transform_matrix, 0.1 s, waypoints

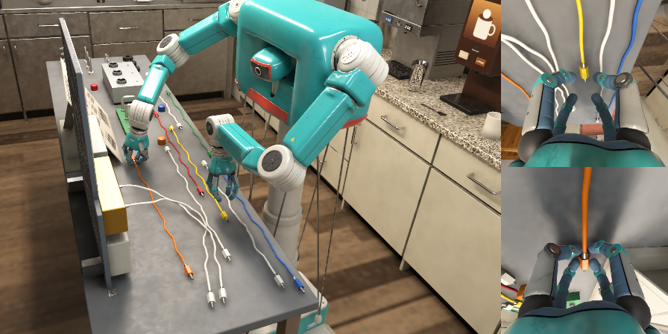R 425 -352 14, 10 -24 -97, 62 -74 25, 20, tips 0 -15 122, 17 0 123, 0 19 123, -19 0 123. L 278 54 73, 4 24 -97, -83 -52 -17, 37, tips 0 25 123, 25 0 123, 0 -25 123, -25 0 123. Base. Camera 837 1052 881, -46 -71 -52, -86 51 6
right matrix: 0.780 0.618 0.099 0.425 0.622 -0.745 -0.243 -0.352 -0.076 0.251 -0.965 0.014; gripper: 0.020; thumb: 0.000 -0.015 0.122; index: 0.017 0.000 0.123; middle: 0.000 0.019 0.123; ring: -0.019 0.000 0.123
left matrix: 0.549 -0.835 0.043 0.278 -0.816 -0.524 0.244 0.054 -0.181 -0.169 -0.969 0.073; gripper: 0.037; thumb: 0.000 0.025 0.123; index: 0.025 0.000 0.123; middle: 0.000 -0.025 0.123; ring: -0.025 0.000 0.123
base: 0.000 0.000 0.000

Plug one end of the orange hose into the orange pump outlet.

right matrix: 0.780 0.617 0.099 0.424 0.620 -0.744 -0.247 -0.353 -0.079 0.255 -0.964 0.013; gripper: 0.017; thumb: 0.000 -0.014 0.123; index: 0.013 0.000 0.122; middle: 0.000 0.016 0.123; ring: -0.015 0.000 0.123
left matrix: 0.549 -0.835 0.043 0.279 -0.816 -0.524 0.244 0.053 -0.181 -0.169 -0.969 0.073; thumb: 0.000 0.026 0.123; ring: -0.026 0.000 0.123
